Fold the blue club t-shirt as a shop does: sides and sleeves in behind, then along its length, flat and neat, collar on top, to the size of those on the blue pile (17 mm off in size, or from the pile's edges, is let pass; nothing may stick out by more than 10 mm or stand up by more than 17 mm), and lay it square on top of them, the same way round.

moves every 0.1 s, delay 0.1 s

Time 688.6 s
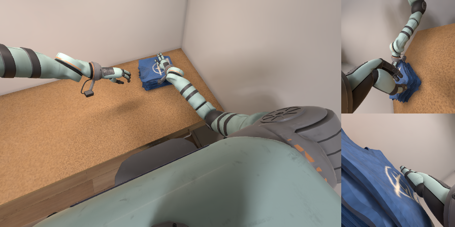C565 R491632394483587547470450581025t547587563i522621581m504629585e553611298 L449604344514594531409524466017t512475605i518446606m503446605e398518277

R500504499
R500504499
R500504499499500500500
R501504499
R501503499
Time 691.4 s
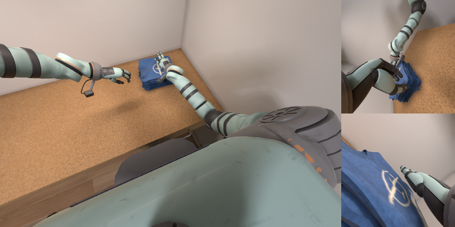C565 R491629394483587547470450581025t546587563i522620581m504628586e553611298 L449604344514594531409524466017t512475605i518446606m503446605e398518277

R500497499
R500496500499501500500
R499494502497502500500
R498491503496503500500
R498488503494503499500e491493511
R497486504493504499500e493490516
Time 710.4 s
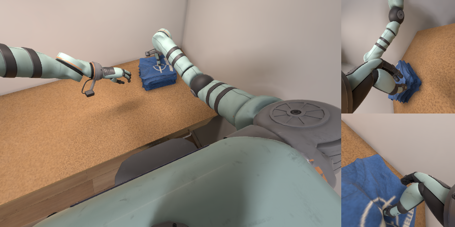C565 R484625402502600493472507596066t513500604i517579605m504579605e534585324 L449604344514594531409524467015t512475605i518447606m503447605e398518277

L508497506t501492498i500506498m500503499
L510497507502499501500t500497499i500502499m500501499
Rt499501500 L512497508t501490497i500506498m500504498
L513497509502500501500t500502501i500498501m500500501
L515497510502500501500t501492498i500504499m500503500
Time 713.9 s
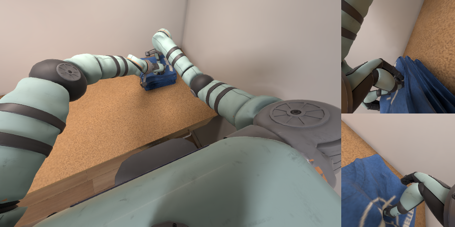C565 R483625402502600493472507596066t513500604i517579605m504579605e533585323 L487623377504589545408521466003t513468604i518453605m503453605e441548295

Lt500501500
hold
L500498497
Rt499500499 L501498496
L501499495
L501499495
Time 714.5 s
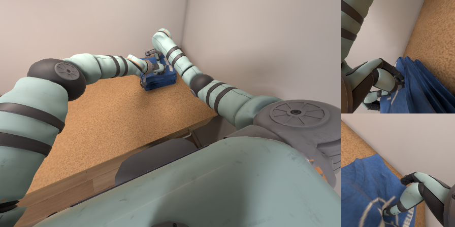C565 R483625402502600493472507596066t513500605i517579605m504579605e533585323 L488623377504589545408521466004t513469604i518453605m503453605e441548295

L501498495
L501498494
hold
L500499496t500500501
L501498496
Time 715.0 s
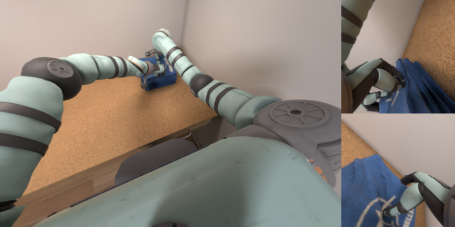C565 R483625402502600493472507596067t513500604i517579605m504579605e533585323 L488623375504589545408521466004t513469604i518453605m503453605e439547295

hold
hold
L499499498
Lt501499499
Rt500501500
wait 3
Lt501501500
L500499498
L500499497
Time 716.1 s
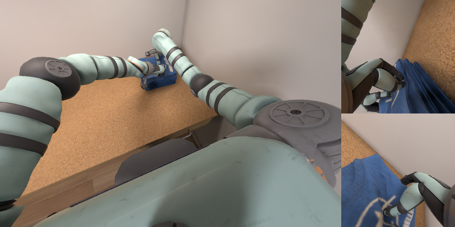C565 R483625402502600493472507596066t513500604i517579605m504579605e533585323 L488623375504589545408521466003t513468604i518453605m503453605e438547295

L501499496
L501499495
Rt499501501 L500499495
L501499494
L501499495t500500501
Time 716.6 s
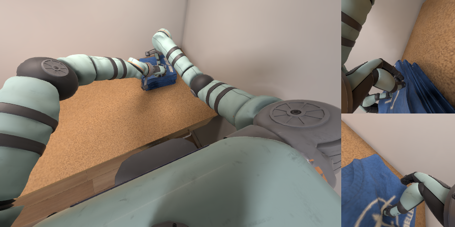C565 R483625402502600493472507596066t513500605i517579605m504579605e533585323 L489624373504589545408521467003t513469604i518453605m503453605e437547295

L501499496
L501499496
hold
Rt499500499
hold
Lt501501500
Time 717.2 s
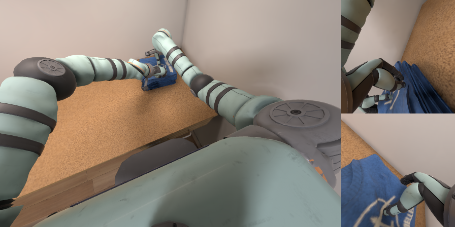C565 R483625402502600493472507596066t513500605i517579605m504579605e533585323 L490624372504589545408521466003t512469605i518453605m503453605e436547295

hold
Lt502501499
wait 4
Lt501500501
Lt500497500i500504499m500501500
Rt500501501 Lt501492498i500507498m500503499
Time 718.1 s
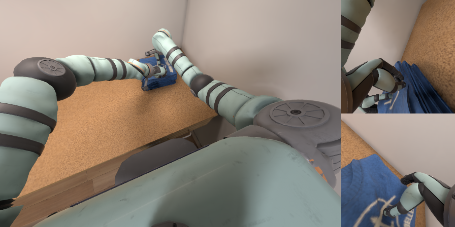C565 R483625402502600493472507596067t513500604i517579605m504579605e533585323 L489624372504589545408521466004t513469604i518453605m503453605e436547295

Lt501489496i499509497m500505498
Lt501494498i500505499m500503499
Lt500498499i500502499m500501500
Lt501500500i500502499m500499501
Li500501500
Lt501501501
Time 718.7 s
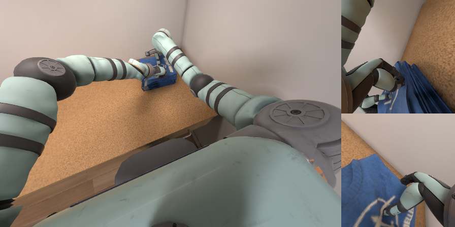C565 R483625402502600493472507596066t513500605i517579605m504579605e533585323 L489624372504589545408521466000t513465603i518457605m503456605e436547295

Rt499500499 Li500501500
hold
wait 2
R500499500t499499500i500501500m500501500
R499499501t499498500m500502500
R499498501t499496500i500504500m500504500 Lt500501500
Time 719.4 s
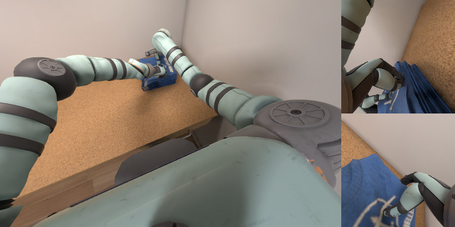C565 R483626403502600493472507596068t513499604i517579605m504579605e533585324 L489624372504589545408521466000t513466604i518457605m503456605e436547295

R499498501t499498500i500501500m500501500
Rt500495500i500504500m500504500
R500498500t500497500i500502500m500502500
R500498501t500494499i500505500m500505500
R499499501t500497499i500502500m500503500
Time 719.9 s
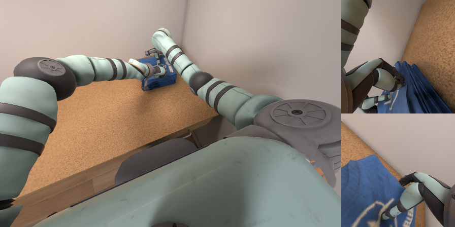C565 R483626404502600493472507596078t512493604i517584605m504584605e532583324 L490624372504589545408521466000t512467604i518457605m503456605e435547295

R499499501t500494498i500504499m500505500
R499498500t500496498
R500497499
R500495499500501500500t501499499
R500492499499502500500t501500500
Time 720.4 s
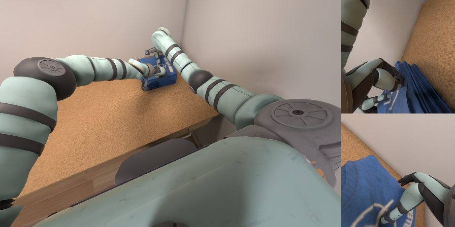C565 R483625405502600493472507596081t512487602i518589604m504589605e532582325 L490624372504589545408521466000t512467604i518457605m503456605e435547295

R500490498499503500500t500502501
R500488498499505500500
R499486499498506500500t500502501
R499484499498506499500
R499484499498506499500
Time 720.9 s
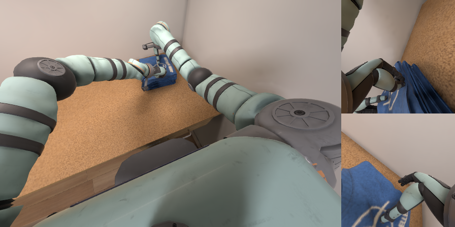C565 R483620405501599490481510598081t513489603i518589604m504589605e530580326 L489624372504589545408521466000t512467604i518457605m503456605e435547295

R499484499497506500500
R500484499497507500500
R499485500498507499500
R499487500498507499500
R499487500498507500500
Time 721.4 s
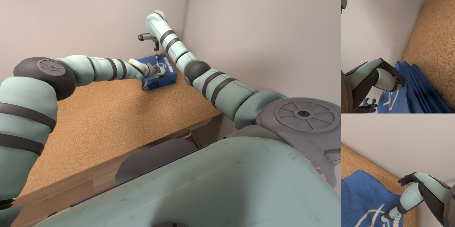C565 R482613406500599485493515599081t513489603i518589604m504589605e526574328 L489624372504589545408521466000t512467604i518457605m503456605e435547295

R499488500498506500500
R499489500498506499500
R499490499498506499500
R499492499498504500500
R499494499499503500500
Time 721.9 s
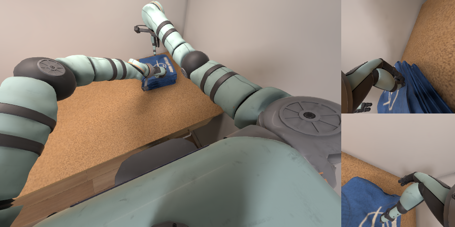C565 R482608407499598481505519598081t513489603i518589604m504589605e522566329 L490624372504589545408521466000t512467604i518457605m503456605e436547295

R500495498499503500500
R500496498
hold
hold
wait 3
R501498496
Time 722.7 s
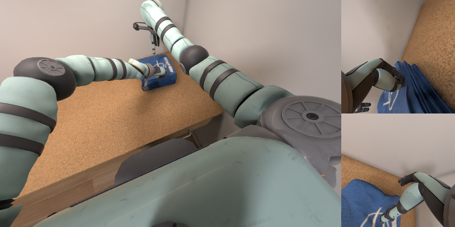C565 R481606407498598479508521597081t513489603i518589604m504589605e521562330 L490624372504589545408521466000t512467604i518457605m503456605e435547295

R501498495
R500498496
hold
hold
hold
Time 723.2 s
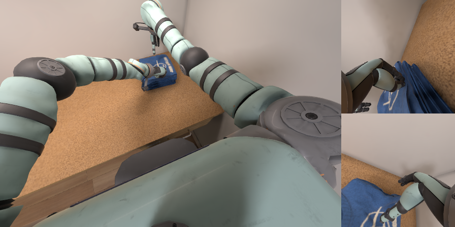C565 R481607407498598479508521597081t513489603i518589604m504589605e521563330 L490624372504589545408521466000t512467604i518457605m503456605e436547295

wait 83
L499499497
L500499496
L501499496
L501499495
L501499495
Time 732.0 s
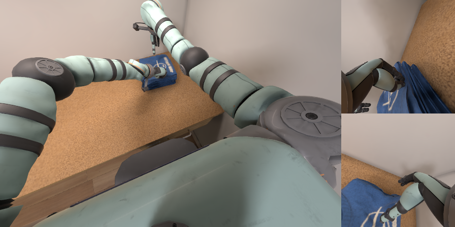C565 R481606407498598479508521597081t513489603i518589604m504589605e521563330 L490624371504589545408521467000t512467604i518457605m503456605e435547295

L500499496
L500499496
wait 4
L500498498
hold
hold
hold
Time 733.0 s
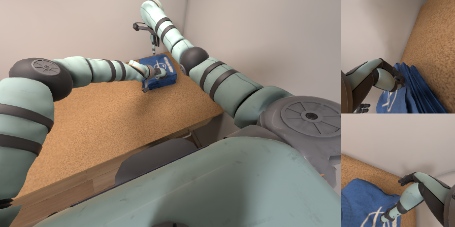C565 R481606407498598479508521597081t513489603i518589604m504589605e521563330 L490624370504589545408521466000t512467604i518457605m503456605e433547294

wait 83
L500498498i499500500
L500497498t501501500i500498500m500499500
L500496498500500501500t501505501i500493501m500494501
L500495498t501503500i500495500m500496500
L500492497501499502500t500507500i500491500m500492500
L499490496501499504500t500502500i500497500m500498500
L498488494501500505500t500506500i500493500m500494500
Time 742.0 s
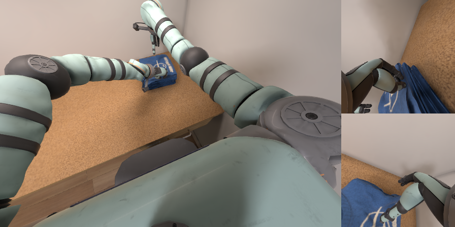C565 R481607407498598479508521597081t513489603i518589604m504589605e521563330 L490622370502589545408519466008t513471604i518451605m503450605e433545295

L498488492501500505500t500503500i500497500m500497500
L497489490501500505500t500507500i500493500m500493500
L495490489502500505500t500502500i500498500m500498500
L494492487502500506500t500506500i500494500m500494500
L492495484501499506500t500503500i500498500m500498500
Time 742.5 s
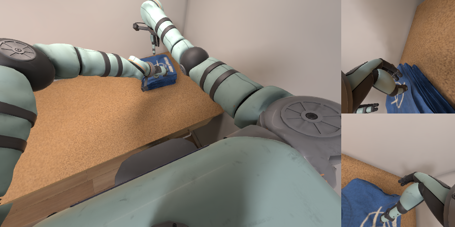C565 R481606407498598479508521597081t513489603i518589604m504589605e521563330 L488617366493588548407511466022t513478604i518443605m503443605e430537294

L492497483501499505500t500506500i500494500m500494500
L491499483501500505500t500502500i500498500m500498500
L491501484501500505500t500505500i500496500m500495500
L493502485501500504500t500503500i500498500m500498500
L495501489t500504500i500497500m500497500
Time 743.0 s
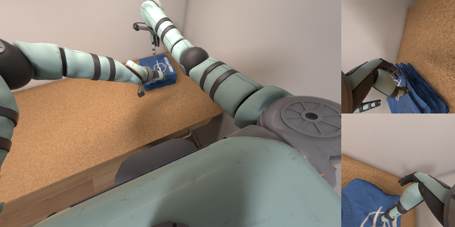C565 R481606407498598479508521597081t513489603i518589604m504589605e521563330 L484616358484585549406502466033t512483604i518438605m503438605e423535293

L496500493500500501500
hold
hold
hold
hold
Rt501501501i500501500
